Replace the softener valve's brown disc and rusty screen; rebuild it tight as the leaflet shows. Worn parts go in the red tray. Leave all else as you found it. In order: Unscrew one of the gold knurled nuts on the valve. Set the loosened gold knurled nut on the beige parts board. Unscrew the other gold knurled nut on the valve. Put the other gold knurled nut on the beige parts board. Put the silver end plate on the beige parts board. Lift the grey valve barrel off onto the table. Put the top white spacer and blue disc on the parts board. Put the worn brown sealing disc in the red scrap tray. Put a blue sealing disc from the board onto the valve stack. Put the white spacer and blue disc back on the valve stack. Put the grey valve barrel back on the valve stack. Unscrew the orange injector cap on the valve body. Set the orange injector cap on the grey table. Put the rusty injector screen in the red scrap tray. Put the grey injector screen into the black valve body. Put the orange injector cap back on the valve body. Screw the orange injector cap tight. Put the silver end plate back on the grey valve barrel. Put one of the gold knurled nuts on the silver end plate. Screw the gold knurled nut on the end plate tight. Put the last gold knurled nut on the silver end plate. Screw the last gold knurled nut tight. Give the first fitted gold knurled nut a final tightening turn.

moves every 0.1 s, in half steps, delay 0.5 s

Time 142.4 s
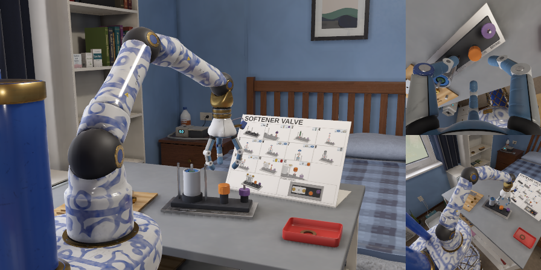C510 R515586585500600500494500400063t500461646i534519646m466520646e462496531

R500522500
R500512500
R500504500
hold
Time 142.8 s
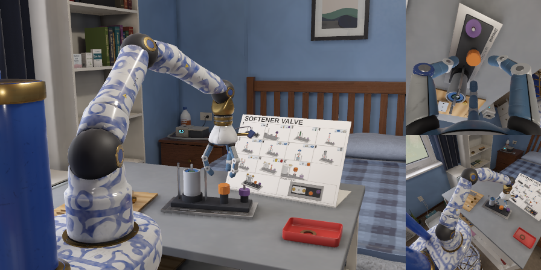C510 R516592584500600501455501411063t500461646i534519646m466520646e461499534

hold
R500510500t500504500i496498500m504497500
R500520500
R500526500t500505500i496498500
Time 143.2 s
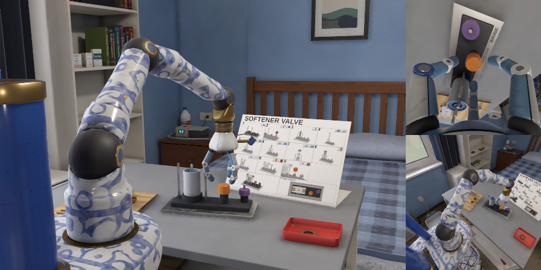C510 R516596584500600501452500412063t500461646i534519646m466520646e461500535

R500528500500502500500t500504500i496498500m504498500
R500522500t500504500i496498500m504498500
R500514500t500504500i496498500
Rt500504500i496498500m504498500
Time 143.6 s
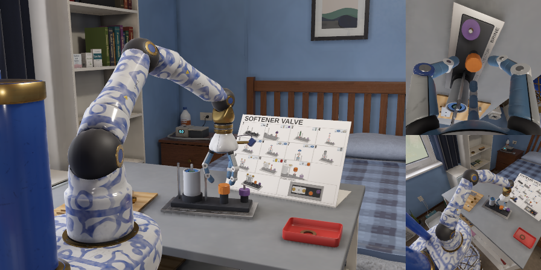C510 R516598585500600501453501412057t500464646i532518646m469518646e461501535

R502502499t500504500i496498500m504498500
R500502500t500504500i496498500m504498500
Rt500504500i496498500m504498500
Rt500504500i496498500m504498500
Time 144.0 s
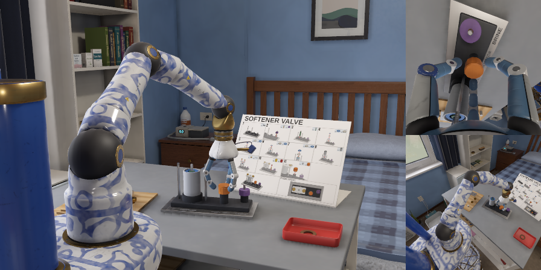C510 R516603585500600501452501412048t500468646i528516646m473516646e462503537

Rt500504500i496498500m504498500
Rt500504500i501500500m499500500
Rt500503499i496498498m504497498
R502500499500492500500t500509496i487493494m513492494
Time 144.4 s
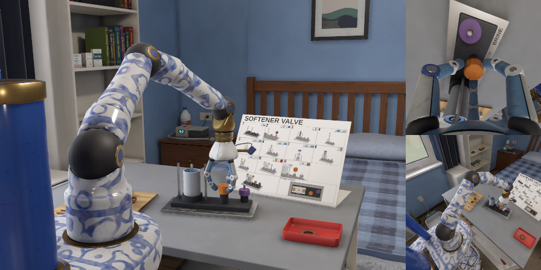C510 R516604585500600501452501412039t500473646i524514646m476514646e462504537

R499500498501450502500t500515493i479488489m521488489
R499498498502408503500t500516493i478487489m522488489
R499498498504388505500i480487490m522489489
R500498500505382504500m522490489
R499498498507382502500t500516493
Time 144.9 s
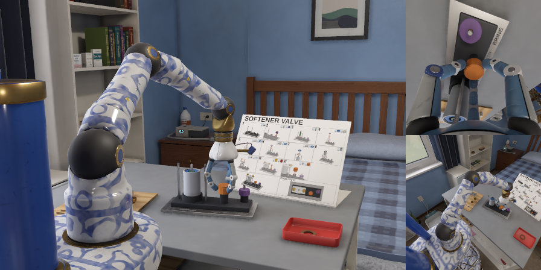C510 R516604585500600501453501412035t500476647i523513646m478513646e462503537

R499498498506384501500i481488490
R499498498504384499500
R499498498504382499500
R499498498504382499500
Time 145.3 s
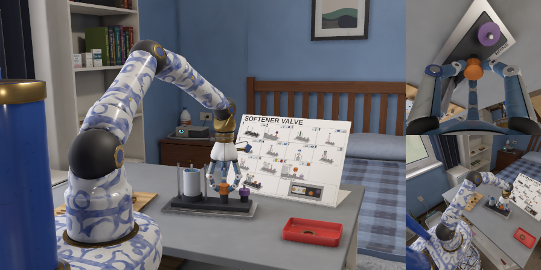C510 R516604584498600502518502402032t500477646i520512646m478511646e469501533

R499498498506384498500
R499498498506384498500
R499498498504384499500i481487490m522491489
R500498497504382499500
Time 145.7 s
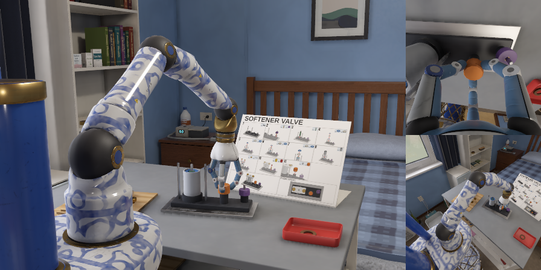C510 R516604584497600502587504450032t500477646i520512646m479511646e475499529

R500498497506382498500
R502498499506384498500
R500498500504384499500
R500498500504384499500
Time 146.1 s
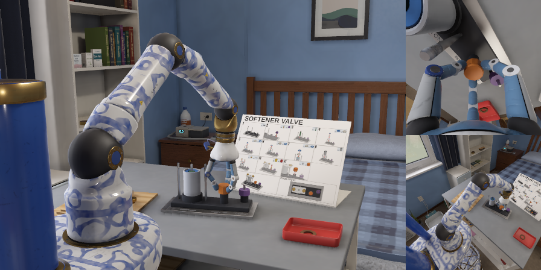C510 R516604584496600503597503524032t500477646i520513646m479511646e479498526

R500498500506384498500
R500498500506384498500
R500498500506384498500
R500498500506382498500
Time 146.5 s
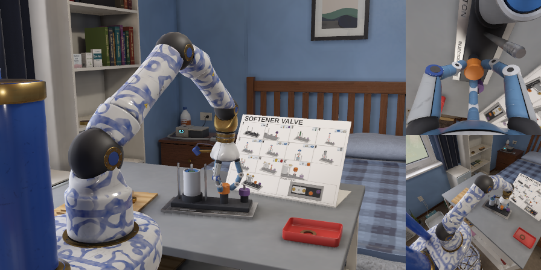C510 R516603584496600503534499594032t500477646i521512646m479512646e486498521

R500498500505382496500
R500498500505384496500
R500498500504384499500
R500498500504384499500
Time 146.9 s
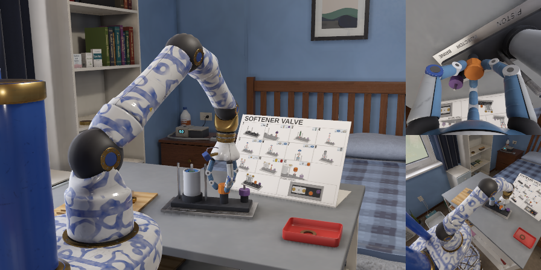C510 R516603584496600503450496587032t500478646i521512646m479512646e492500517

R500498500506384498500
R500498500505384496500
R500496500504382495500
R498498501501384494500t500515493i480487489m523491489
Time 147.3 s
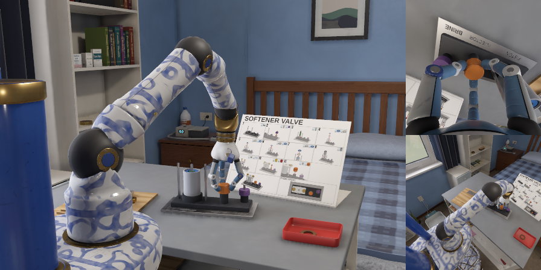C510 R517603584497600502404496528032t500478646i521513646m479512646e496501515

R497498500500392493500
R500498500499432496500
R500498500500474500500
hold
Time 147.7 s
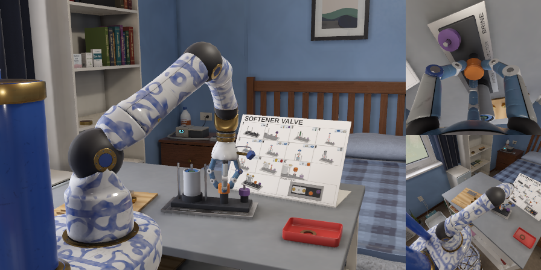C510 R517603584497600502417498445032t500478646i521513646m479512646e502505512

hold
R500498497502504499500t500511495i485490492m517493492
Rt500504499i495496498m506497498
R500498497500504500500t500499500i500501500m499500500
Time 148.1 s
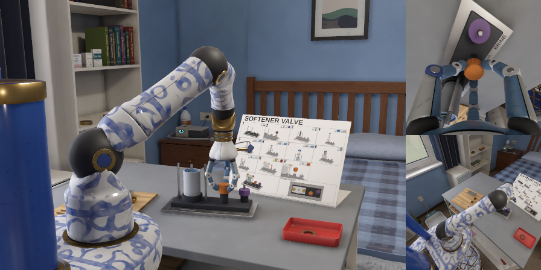C510 R516603584501600500476500403032t500478646i521513646m479513646e505507511

R500498497500506500500t500499500i501501500m499501500
R499498498500510500500t500499499i501502500m499501500
R499498498501520502500t500499499i502502500m499502500
R500490500501556504500t500498499i503502500m497502500
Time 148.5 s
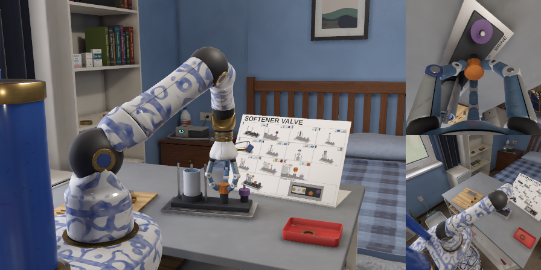C510 R516603584501600500475500403032t500477646i521512646m479513646e505507511

R502480499500592507500t500498500
R508476497500610507500m498501500
R512478493498616507500t500498501
R509486496496616505500e482484503
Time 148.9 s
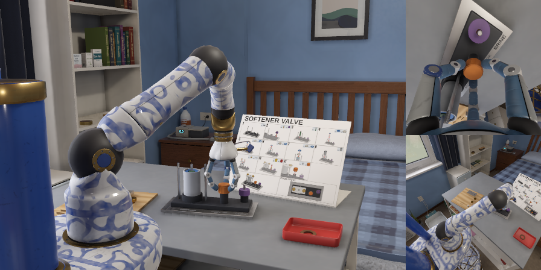C510 R516603584501600500471501404037t500474647i523513646m477513646e504506510

R503494500495614504500t500498500i501500500e480488510
R500498500494614502500m499500500
R498498501494616502500t500499500
R500500500494616502500
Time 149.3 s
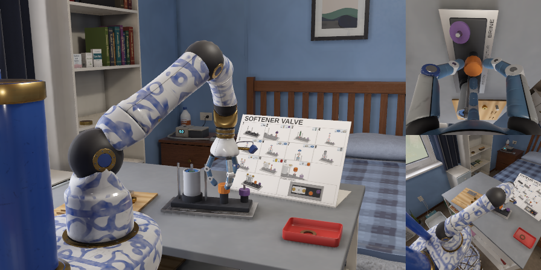C510 R517599583497600502416499445043t500472646i525515647m474515647e500502510

R500500500495614504500
R500500500497614502500
R499500498494614502500
R500500500494614502500
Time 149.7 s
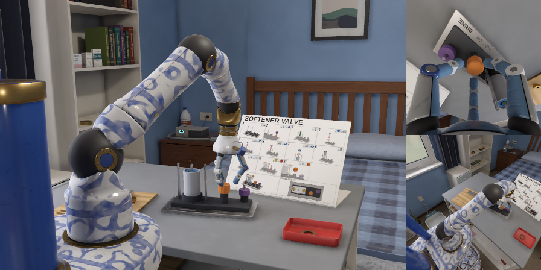C510 R518598583496600502404496528045t500470646i526515647m474515647e495499513

R501498502494614502500
R500498500497616502500
R499500498497614502500
R499500498494614502500
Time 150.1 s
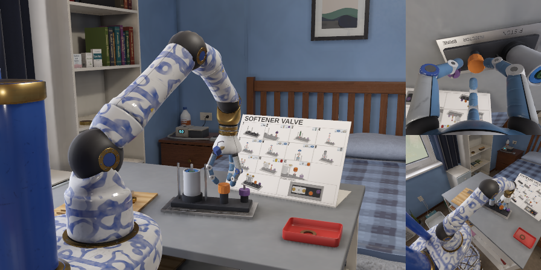C510 R518598583496600503449495586045t500470646i526515647m473515647e491497516

R500500500494614502500
R500500500494616502500
R500500500497616502500
R500500500497614502500
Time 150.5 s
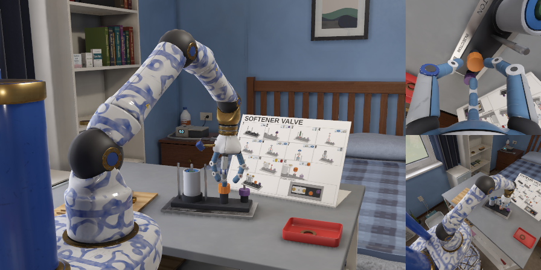C510 R518598583496600503532499595045t500470646i526515647m473515647e485496520

R500500500494614502500
R500500500494614502500
R500500500496614501500e480502513
R499498498496614501500
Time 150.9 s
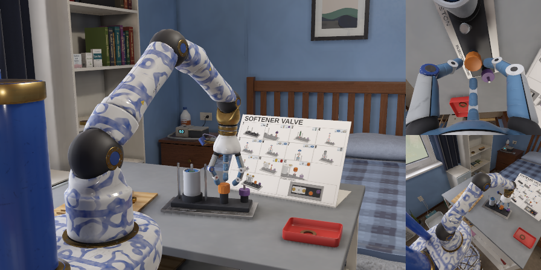C510 R518598583496600502596503527045t500470646i526515647m473515647e478496524

R497500500496616501500
R492510503496616498500
R489518506495614496500
R491522504495614496500
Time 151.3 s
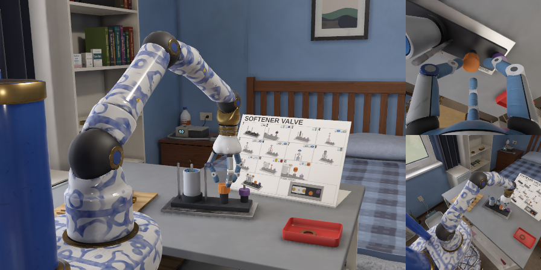C510 R518598583496600502589505454045t500470646i526515647m473515647e474497527

R496522501496606495500
R500514500498568497500
R500504500
hold
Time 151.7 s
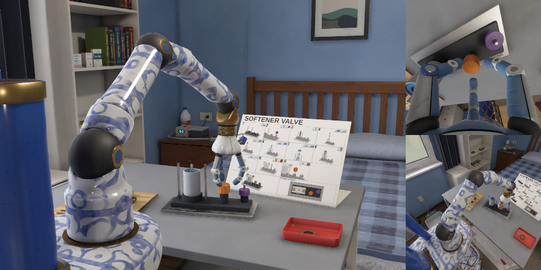C510 R517599584498600502512503401045t500470646i526515647m473515647e467499532

hold
Rt500505500i496498500m504498500
R500500500500498500500
R500500500500496500500t500505500i496498500m504498500
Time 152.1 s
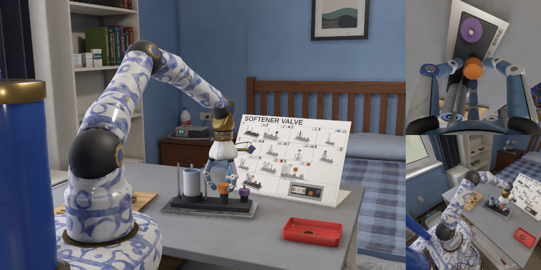C510 R516603584500600501454501411045t500470646i526515647m473515647e463502536

Rt500505500i496498500m504497500
R500498500500496500500t500501500i496498500m504497500
R500498500500496500500t500499500i498499500m504497500
R500500500500494500500t500505498i495497498m505497498
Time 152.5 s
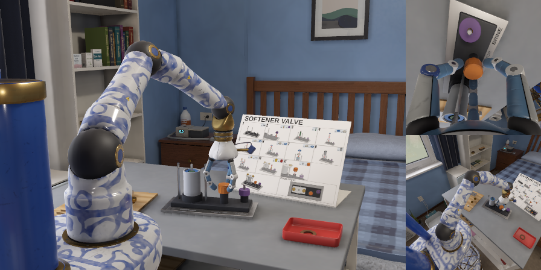C510 R516603584500600501453501412040t500473647i524514647m476514647e463502536

R500500500500484500500t500512495i487492493m513493493
R500500500501446502500t500515494i484490492m516492492
R500498500502408503500t500513495i485490493
R500498500504388505500t500513495i484490492m516492492
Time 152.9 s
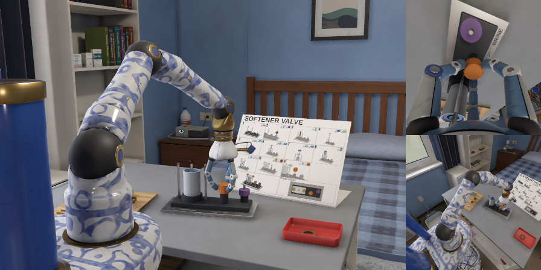C510 R516603584500600500456500410035t500474647i522513647m478512647e463502536

R500498500506384505500t500515494i482489491m518490491
R500498500507384502500t500516493i480487489m520489489
R499498498506386501500t500517493m521488489
R499498498504384499500
